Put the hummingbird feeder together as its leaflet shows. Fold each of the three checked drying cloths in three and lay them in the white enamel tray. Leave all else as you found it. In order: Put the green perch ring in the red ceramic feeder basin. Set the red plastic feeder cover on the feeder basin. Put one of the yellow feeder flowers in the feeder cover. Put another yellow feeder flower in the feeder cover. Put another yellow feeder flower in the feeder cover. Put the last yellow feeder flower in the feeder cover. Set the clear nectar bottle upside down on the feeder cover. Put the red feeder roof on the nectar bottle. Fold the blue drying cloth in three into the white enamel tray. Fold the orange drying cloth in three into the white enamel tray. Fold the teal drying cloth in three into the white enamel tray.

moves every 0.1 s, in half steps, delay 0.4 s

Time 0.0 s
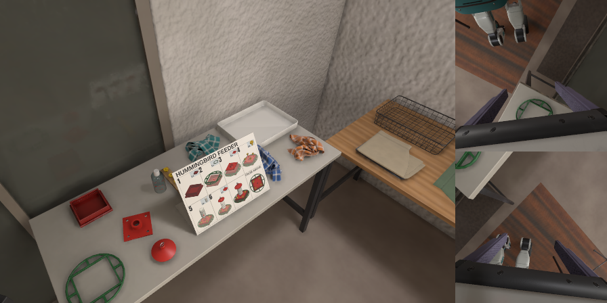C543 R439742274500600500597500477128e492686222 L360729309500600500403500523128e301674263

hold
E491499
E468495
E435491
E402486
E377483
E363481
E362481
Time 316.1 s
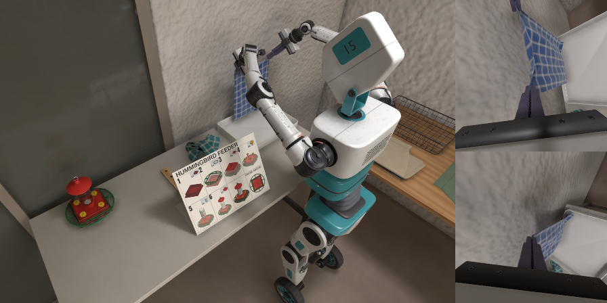C543 R561686641439573529548564440002e662650578 L516689605484573566548564441002e533648486

R513500482492500494500 L513502482495500496500
R516498482492500494500e501488493 L516500482
R516500482492500494500e500488494 L517498483497500497500
R513500482492500494500 L514500483497500497500
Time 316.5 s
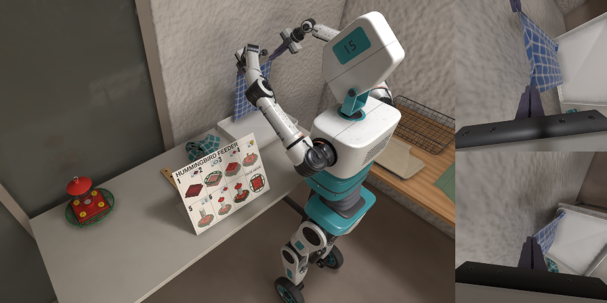C543 R564686637442578525551558437002e663649577 L519689601486575565549562439002e532644483

R513508485491500492500 L511506483497500497500
R512512486491500492500 L510512485497500497500
R512514486492500494500 L510516488497500497500
R512516486492500494500 L510518488497500497500
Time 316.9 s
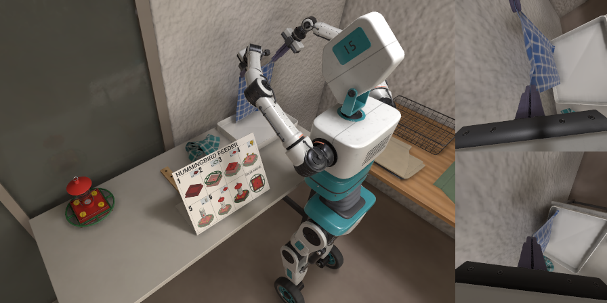C543 R567686633446582520554552434002e663647576 L523689597487577563551560438002e530642480

R510516488492500494500 L512516486
R510516488492500494500 L512514486497500497500
R510516488492500494500 L510514488
R512518486492500494500 L510516488497500497500
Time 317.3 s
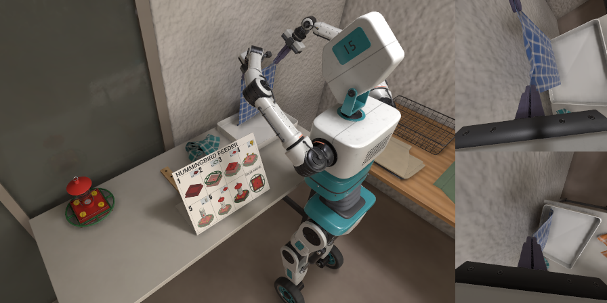C543 R569688630450585516556545431002e662646576 L525692594488578561552558437002e529641478

R510516488492500494500 L510516488
R510516488492500494500 L510516488497500497500
R509516487492500494500 L509516487
R508518488494500495500 L508518488
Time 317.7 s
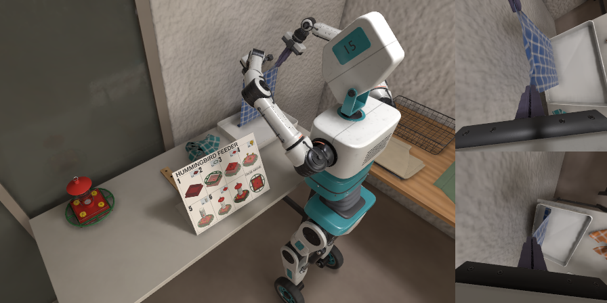C543 R571692627454588511558539428002e662647577 L527695591489579560553556436002e528640476

R508520491494500495500 L509518489
R511520491494500495500 L511520491
R509518489494500495500 L508520491
R509518489494500495500 L508518491
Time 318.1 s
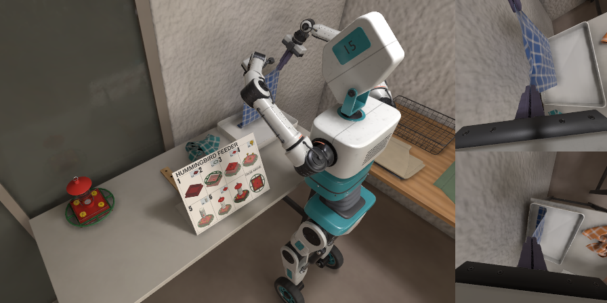C543 R574695624458591506559532426002e662648577 L529699589490580559553554435002e527639475

R508518491492500494500 L508518488
R508518491491500495500 L508518488498500499500
R506518490494500495500 L508518491
R509518489494500495500 L509520492
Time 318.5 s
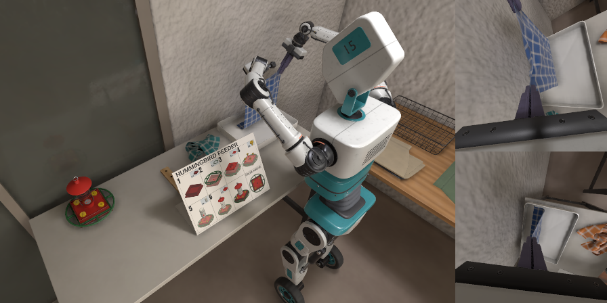C543 R575700622461592502560527425002e662649577 L531703587490580559553554435002e526639473

R509520489494500495500 L509520489
R508520491494500495500 L509518489
R509520489494498495500 L509518489e504492498
R509518489494498495500 L509518489498500499500e506494500
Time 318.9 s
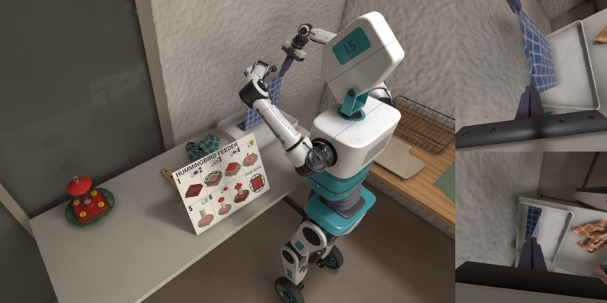C543 R577704620465594497561520424002e661650578 L533707584491581558554554435002e526639472

R508518491494500495500 L508518491
R506518492494502495500 L506520492
R504520495495500496500 L503520497
R500522500497500497500e492502501 L501522498
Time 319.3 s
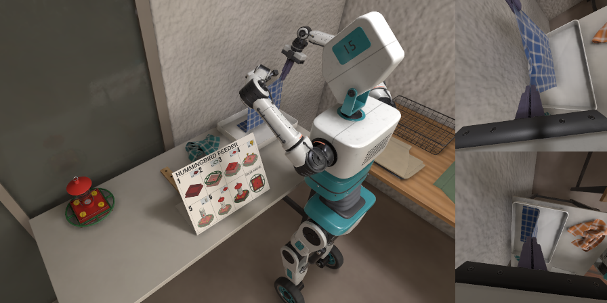C543 R579708618469595492563515423002e660652579 L535711582491581558554554435002e526638471

R499518502 L499520502
R499512502498500499500 L499514502
hold
hold
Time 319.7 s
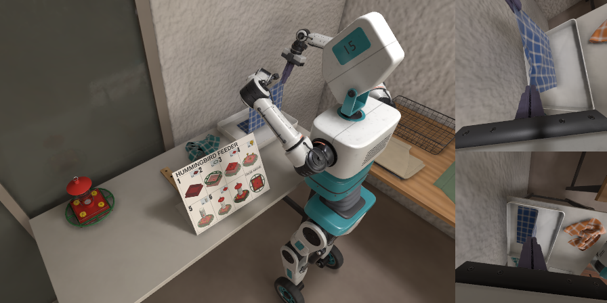C543 R580712617472595489563510423002e660654579 L536715581491581558554553435002e526638472

R500500500
hold
hold
hold
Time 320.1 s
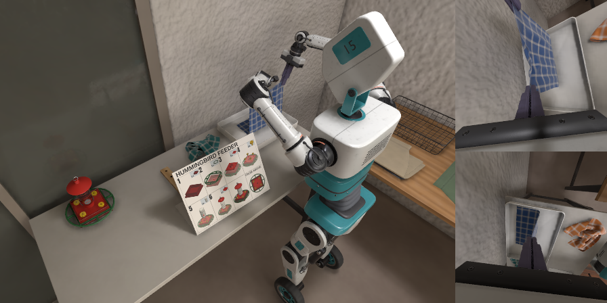C543 R580714617472595488563509423002e658654579 L536718581491581558554553434002e526638473

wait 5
R499506502503500503500 L499506502
R499510504506500505500 L499510504
R502516507508500506500 L502516507
R502520510511500509500 L501520508
R498520509512500510500 L498522509
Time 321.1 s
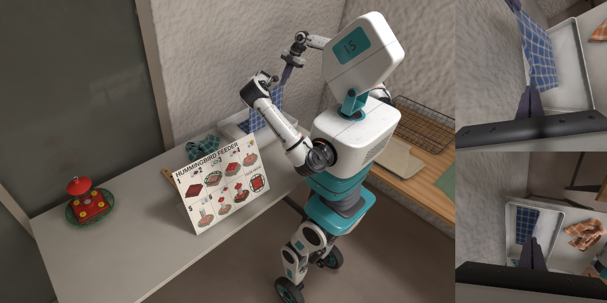C543 R580715617472595488563509423002e658654579 L536718581491581558554553435002e526638473

R495518509511500509500 L497522510
R492518512509500508500 L492520512
R491520513509500508500 L490520512502500501500
R490520512509500508500 L490518512
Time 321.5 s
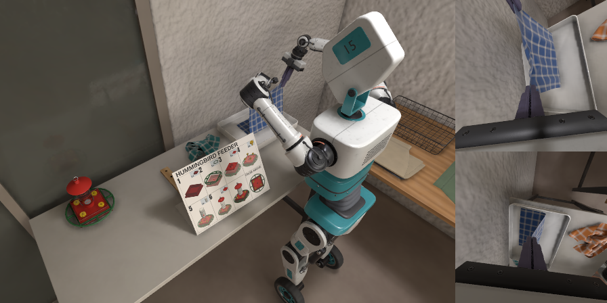C543 R580719619466594495562518424002e664655580 L535722583491581558554553434002e526640474

R491518511509500508500 L491516511e494520508
R491518511509500508500 L491518511e491526508
R490518512511500509500 L490518512502500501500e491526508
R490518512509500508500 L490518512
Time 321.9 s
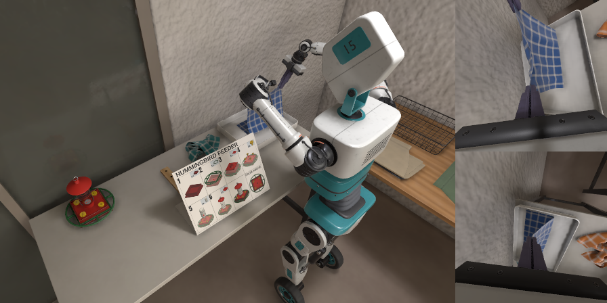C543 R578723621461592502560527425002e668656581 L534726585490581558554554435002e526643477

R490516512508500506500 L490518512502500501500
R490516512506500505500 L488516514
R490516515505500504500 L490516512
R490516515505500504500 L490516515502500501500
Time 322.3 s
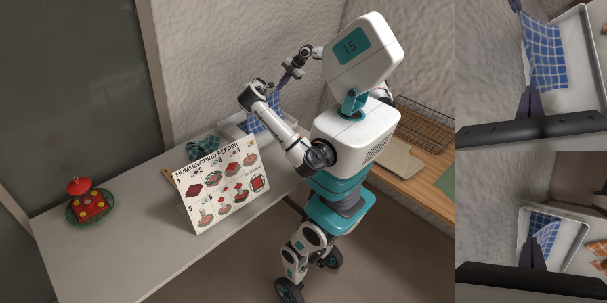C543 R576727624455589509559536428002e671658581 L532730588490580559553554435002e525648479

R488516514506500505500 L490516515
R488516514506500505500 L490516512502500501500
R488516514505500504500 L490516512
R488514514505500504500 L488518514
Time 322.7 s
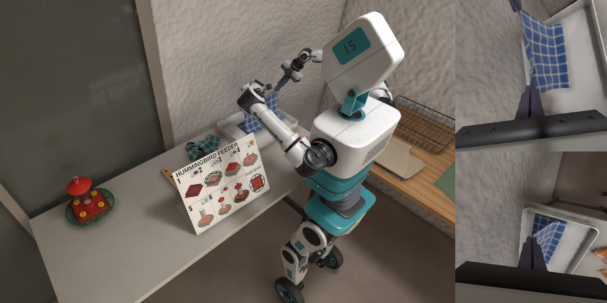C543 R574730627452587512557541429002e671661582 L529733591490580559553555435002e524652481

R488516514505500504500 L488516514502500501500
R488516514506500505500 L490516512
R490516512506500505500 L488514514502500501500
R490516512506500505500 L488516514
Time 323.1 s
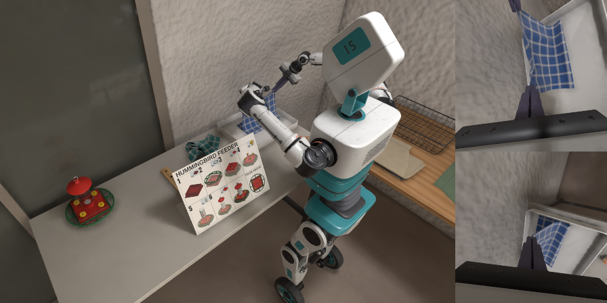C543 R571734629450585515556545431002e670663582 L527737594489579560552556436002e525656483

R488516514505500504500 L488516514502500501500
R488516514505500504500 L488516514
R488516514506502505500 L488516514502500501500
R490516515506502505500 L490516512
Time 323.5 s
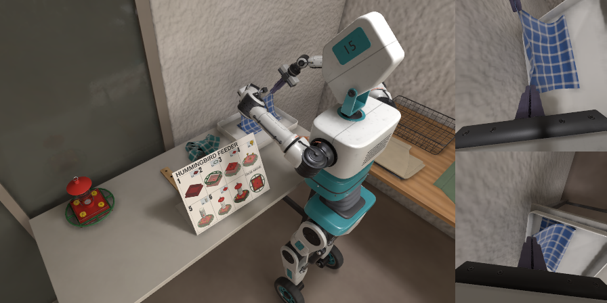C543 R569737632447583519554550433002e668666583 L525741597488579561552557436002e525660485

R491518513506500502500e489506501 L490516512502500501500
R488516514506500502500e490506499 L488516514
R488514514505500504500e487512502 L488516514
R491512511505500504500e493512502 L491514511502500501500
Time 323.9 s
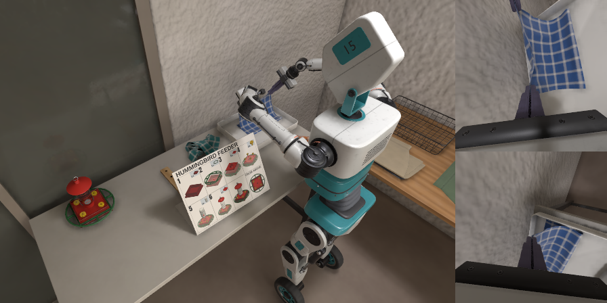C543 R566741635444580522552554434002e667668583 L522744600488578561551558436002e526665487

R495508509e494504500 L494508508
R497504503502500501500 L497504503
hold
hold
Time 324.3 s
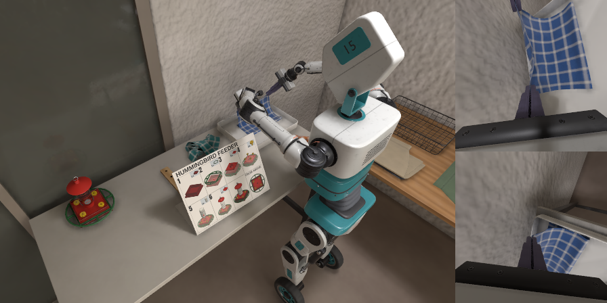C543 R564744638443578525551558436002e664670584 L520748602488578562551558437002e527670489

hold
R500500500
hold
hold
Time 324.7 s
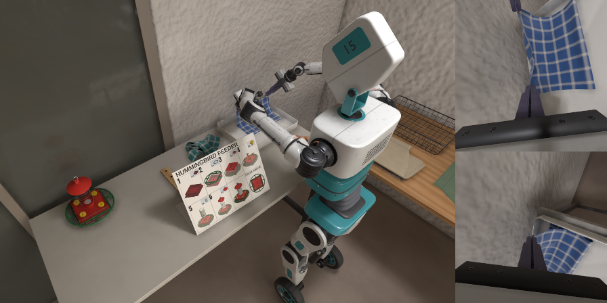C543 R563745639442577525551559437002e664671584 L519749603487577562551559437002e527672490

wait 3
R501504498 L501502498
R503508497 L503506497
R505512494 L505510494498500499500
R509514492 L506514492
R509514492498500499500 L508516491
R508514491 L508514491
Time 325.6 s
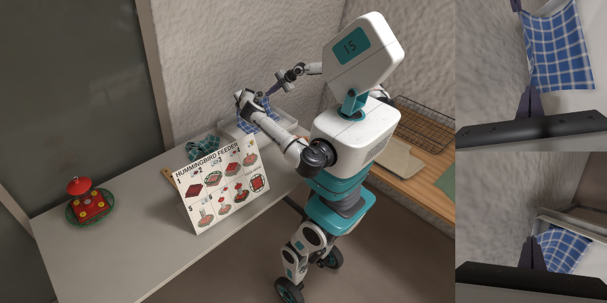C543 R564746639442577525551559437002e664671584 L519749603487577562551559437002e527671490

R506516490 L505514491e492506494
R508516491 L506514492498500499500e493512496
R508514491 L508514491e494508498
R508514491498500499500 L508514491
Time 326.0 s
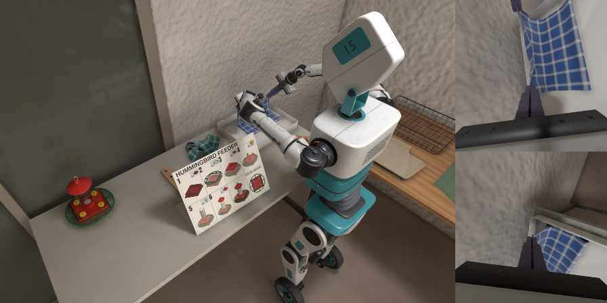C543 R565749637442578525551558437002e665671584 L521752601488578562551558437002e527672490

R509516489 L508514491
R509516489 L506512492498500499500
R509512489 L508510491
R509510489 L509512489
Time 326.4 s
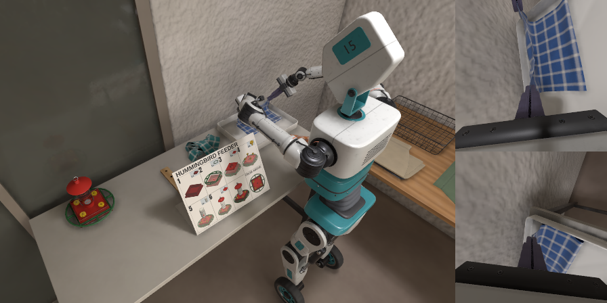C543 R567752635443578525551558436002e666672584 L522755599488578561552558437002e526673489

R509512489e514512502 L506510490e492504494
R509514487e514516502 L508510491e488514492
R510514488498500499500e510508501 L509510489498500499500e491508492
R509512489 L509512489
